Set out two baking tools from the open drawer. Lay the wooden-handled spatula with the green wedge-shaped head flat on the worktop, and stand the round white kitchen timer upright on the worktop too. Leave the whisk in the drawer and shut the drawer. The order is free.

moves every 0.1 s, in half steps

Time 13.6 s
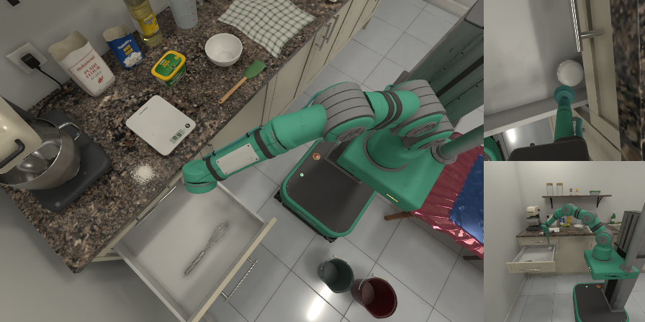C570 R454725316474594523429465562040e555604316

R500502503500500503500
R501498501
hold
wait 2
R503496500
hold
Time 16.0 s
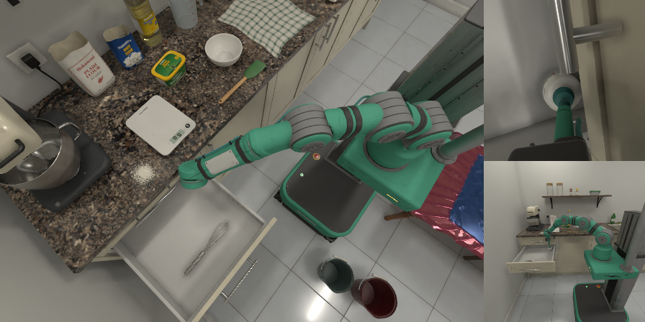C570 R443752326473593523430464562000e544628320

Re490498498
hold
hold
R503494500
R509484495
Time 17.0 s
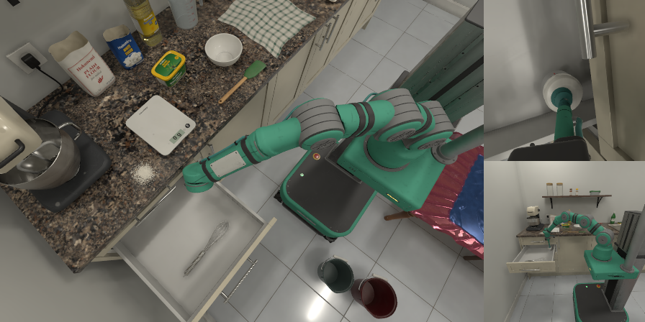C570 R449745321473593523430464562000e547619317

R545478458
R550478457
R548480458
R538484467
R523490478
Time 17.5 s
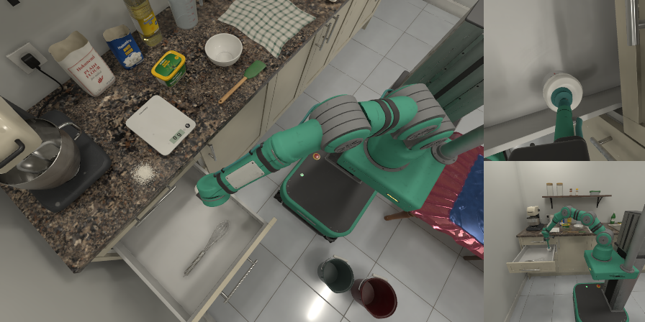C570 R462740309473593524430464561000e555608311

R510494490
R503498497
R500500500
hold
hold
R499500501501500501500
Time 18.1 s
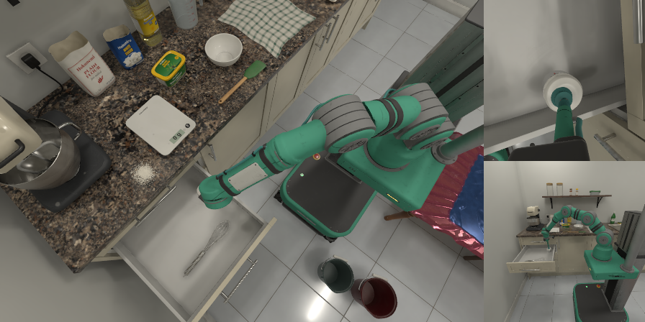C570 R464739308473594524430465562000e555607311

R499492501
R500478500
R503456500
R504428502
R504406502
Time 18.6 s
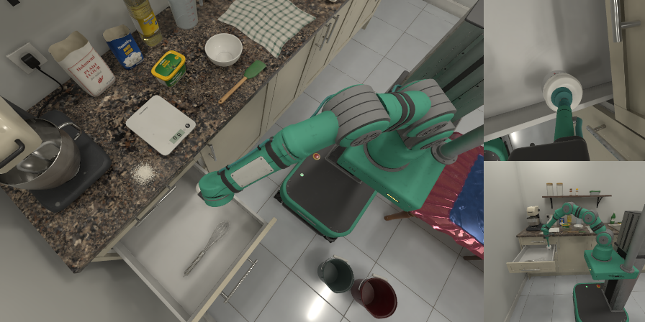C570 R465727308473593524430464561000e559600312

R507396502
R507392502
R507388502
R507388502
R507388502
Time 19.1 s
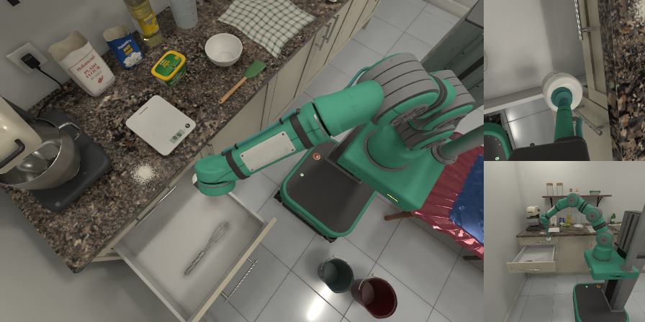C570 R467696309473593523430464562000e570585315

R507390504
R505390512
R502394526
R498402542
R495418565
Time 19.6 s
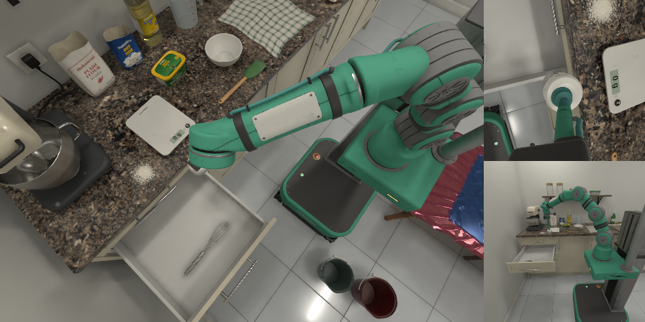C570 R468668316473593523430464562000e579574319

R491438585
R489460600
R485480607
R482492610
R482500610
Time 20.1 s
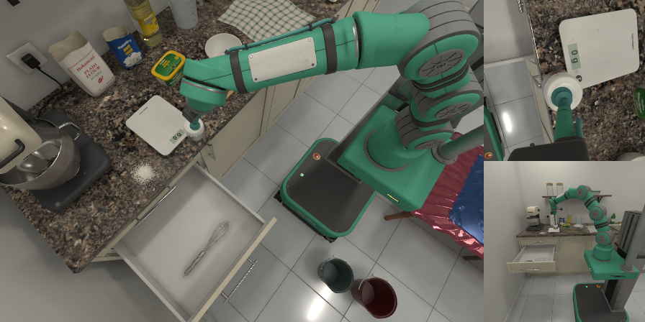C570 R466660345473594523430465562000e580571330

R482502610
R483502611
R482502610
R483502608
R485520601
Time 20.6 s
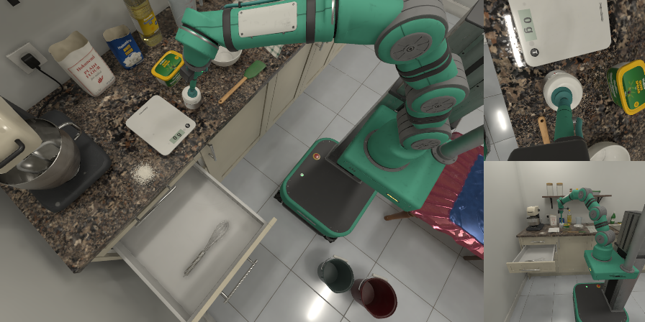C570 R462661375474594523430465562000e576575342

R486546587
R488562560
R493562528
R497550508
R499534501
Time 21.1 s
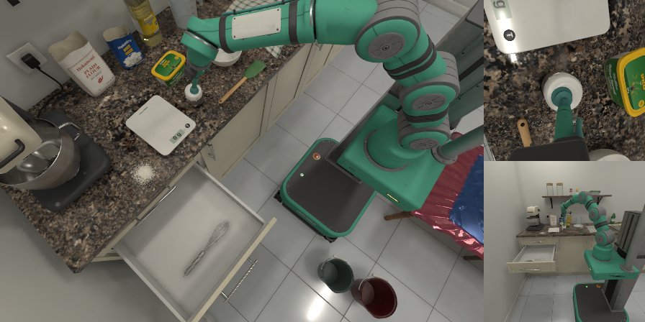C570 R460676386473593524430464562000e571580348

R499524499
R499520499
R497516500500500500530
hold
hold
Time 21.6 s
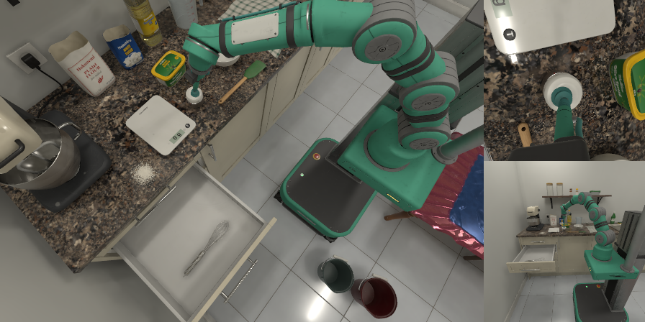C570 R460679386473593524430464562000e571581348

hold
hold
hold
hold
hold
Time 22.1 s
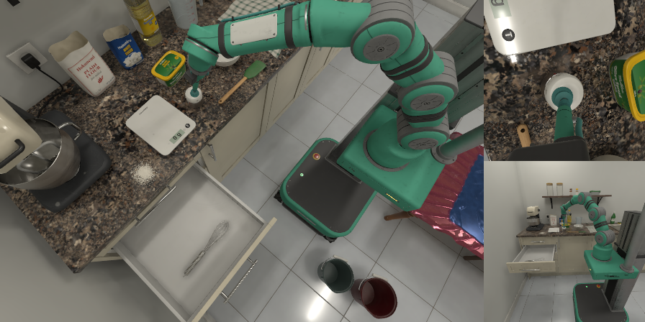C570 R460680386473593524430464562040e571581348

hold
hold
R504490496
R510478493
R515462489
R518450481
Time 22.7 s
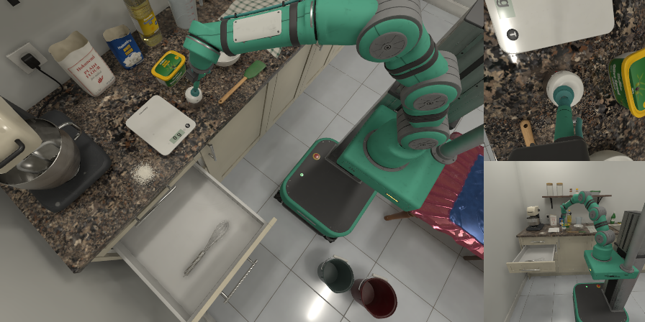C570 R462676385473593524430464562040e573579347

R529448454501500501500
R541458426504500504500
R546484403507500507500
R546514391507500507500
R544526388507500507500
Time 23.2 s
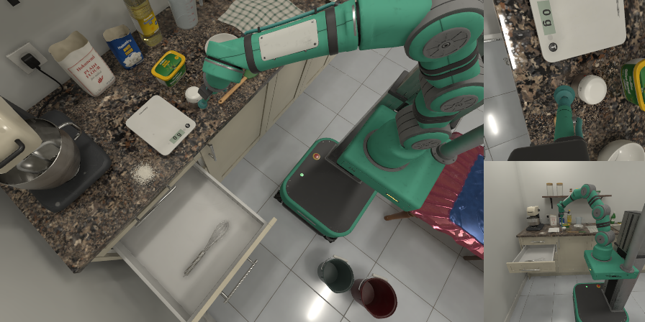C570 R472670363468591528432458560040e587569337

R542524390507500507500
R545524390505500506500
R545526390504500507500
R544526388505500509500
R544526388507500507500
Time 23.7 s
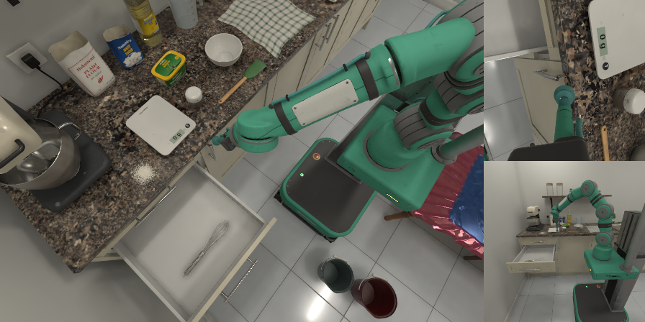C570 R483677332461585534436448556040e596566325

R544526391507500507500
R544526391505500509500
R545526390504500507500
R542524390505500506500
R542526390507500507500
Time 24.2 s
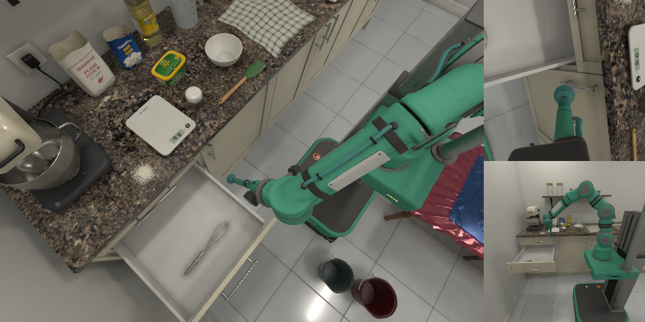C570 R495684301454579540440439552040e598569311

R545528390507500507500
R544524391505500509500
R544524391505500509500
R544526391505500509500
R544526391507498507500
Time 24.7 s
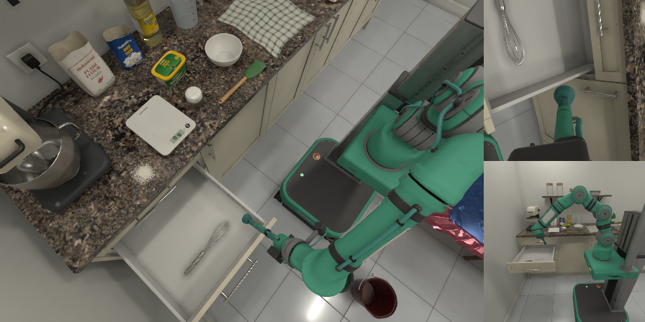C570 R507692270448572546446431548040e598578291

R542530393507498507500
R539538395505500509500
R535550405507500510500
R530560415507498510500
R521572431507498510500
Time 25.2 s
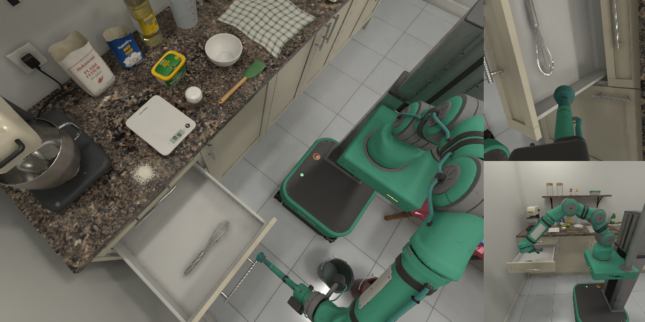C570 R517705242442564551452423542040e599596268

R512582448507498510500
R506590462508498509500
R498598477507498510500
R492602491505498509500
R487596504504498507500
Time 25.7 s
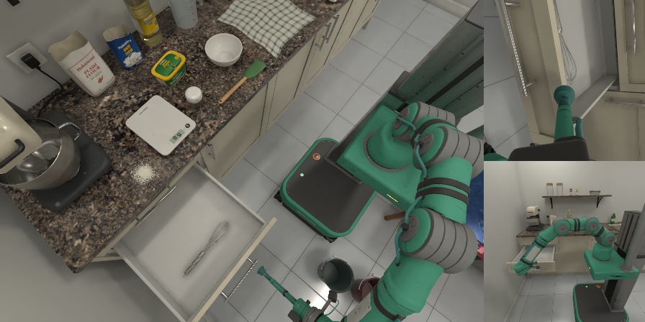C570 R518731232437554556459416535040e597624253

R487580509504498507500
R491554511
R494530508500498503500
R497510506
R500502503
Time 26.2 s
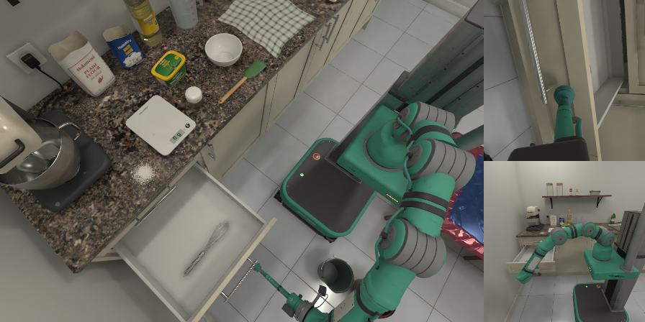C570 R516745234435550557463413533040e595637250

hold
hold
R493498510
R482498516
R477496522
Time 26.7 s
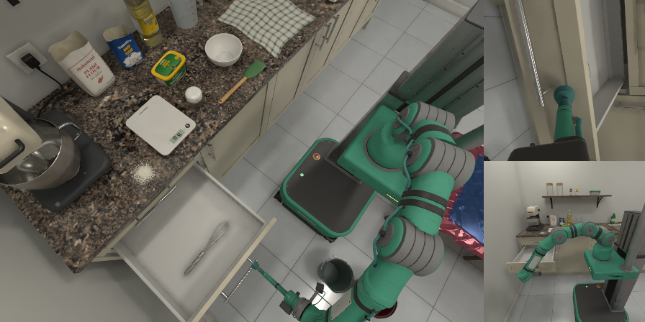C570 R513745236435550557462413533040e594636251

R474496525
R471498527
R468498527
R465498533
R456496541
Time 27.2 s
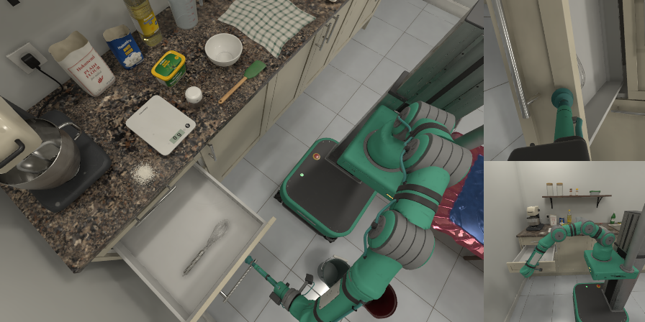C570 R505745244435550557462413533040e589635255

R442496552
R431498561
R427498565
R427498565
R428496564
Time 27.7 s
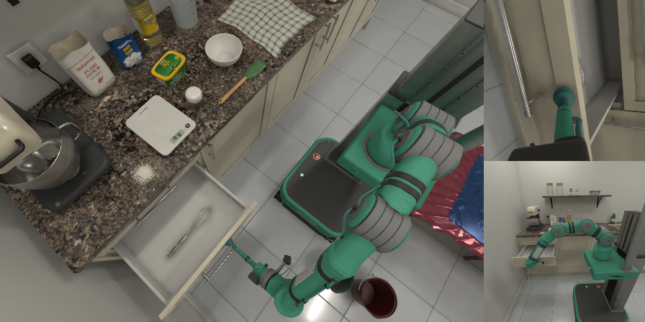C570 R486745260435550557462413533040e578634263

R428496564
R428496564
R428496564
R428496564
R428496564
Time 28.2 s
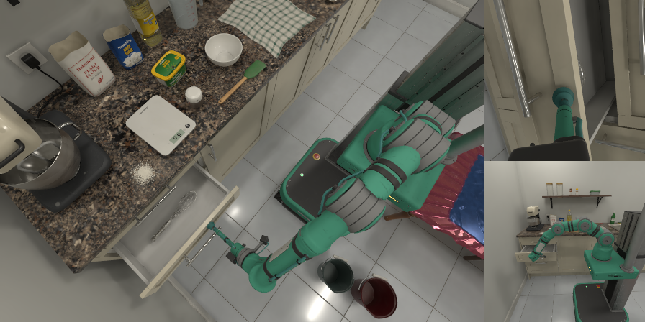C570 R467745276435550557462413533040e568635273

R428498564
R428498564
R427496562
R427494562
R428494564
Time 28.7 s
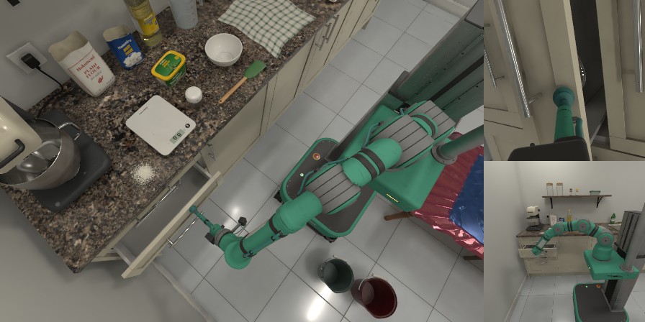C570 R448745293435550557462413533040e558639284

R428496564
R434496558
R442496552
R456496538
R469496526
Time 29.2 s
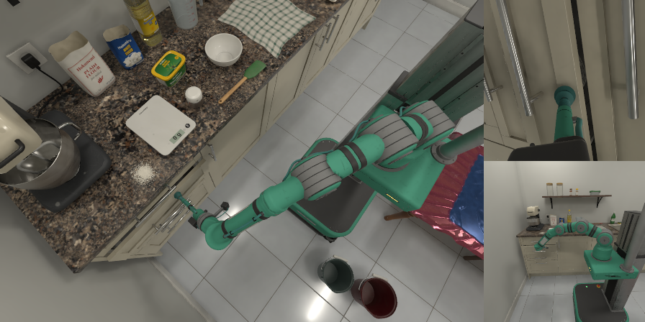C570 R433745306435550557462414533040e551644293

R478496520
R481494518
R481494518
R485498516
R493500510
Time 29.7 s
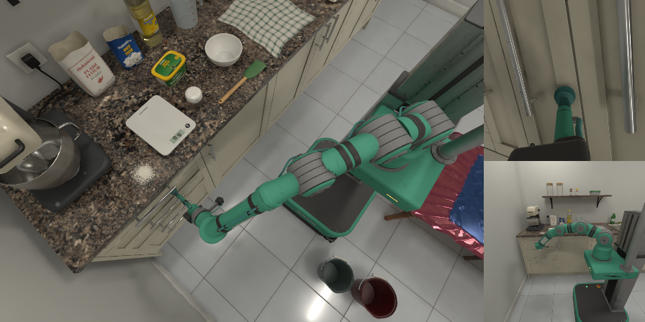C570 R429745310435550557462414533040e549647296

R497496503
hold
hold
hold
R509492495
R517486486
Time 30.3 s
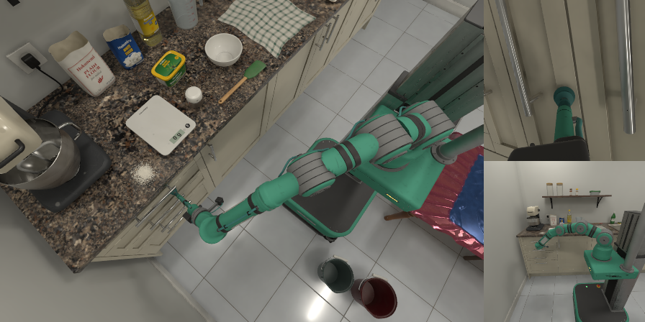C570 R429745310435550557462413533040e549647296

R532478473
R547468462
R551446458
R551428458
R548416464
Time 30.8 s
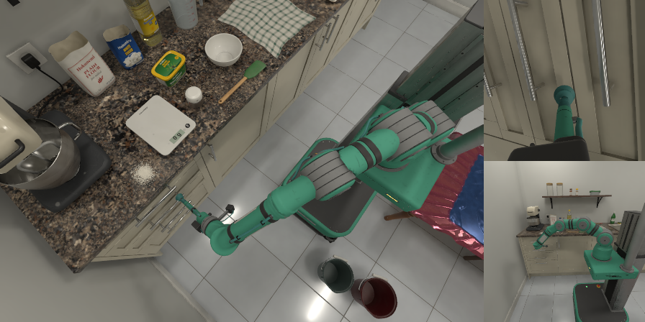C570 R440733300434550556463413533040e555632291

R544412465
R542408466
R541410468
R536418472
R531432477
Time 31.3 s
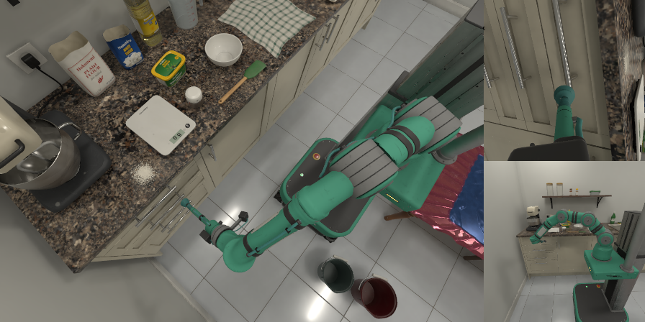C570 R452709290434550556462413533040e566611288

R522452482
R513470491
R506486497
hold
R501498501
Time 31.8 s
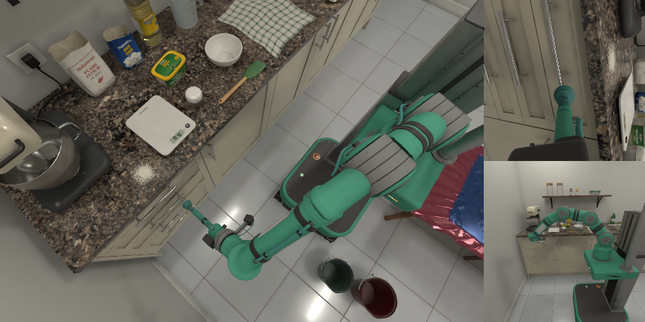C570 R455702287435550557462414533040e569606288

hold
hold
hold
hold
hold
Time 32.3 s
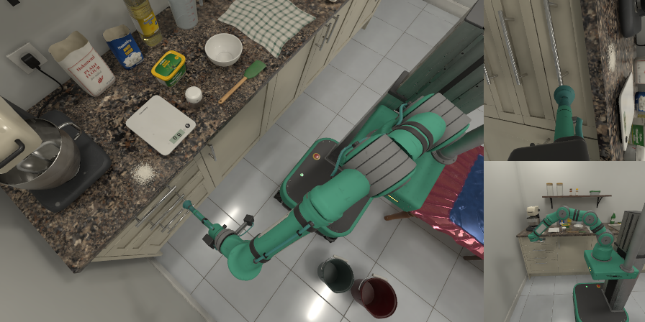C570 R455702288435550557462413533040e569606287

hold
hold
hold
hold
hold
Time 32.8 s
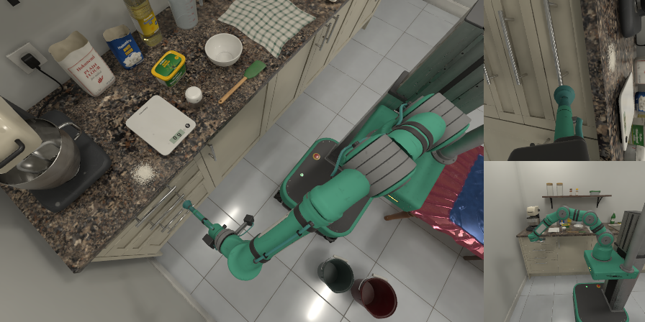C570 R455702288435550557462413533040e569606287

done
